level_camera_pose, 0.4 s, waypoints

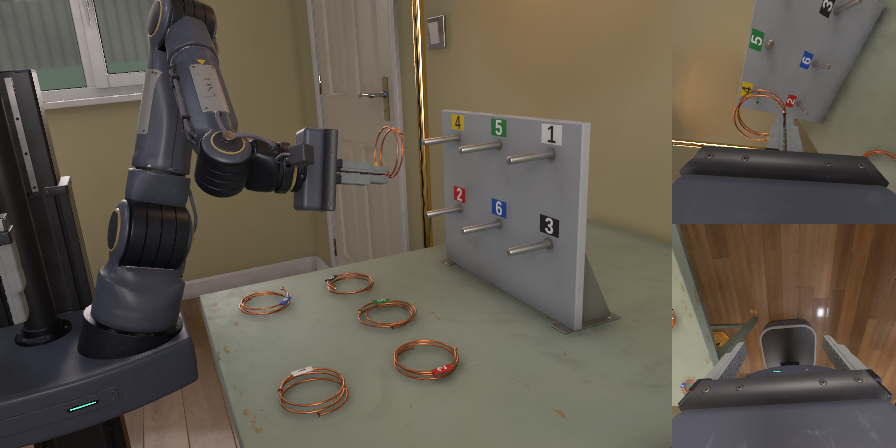R -356 184 423, 0 100 0, -92 0 -39, 110. L 48 161 779, 92 22 33, -12 95 -29, 2. Camera 1139, -2 28 96, 100 9 0
R411546356500600500408500461110 L512540445592522533488595471002

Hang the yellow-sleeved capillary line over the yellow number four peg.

L522541448592522533488595471003
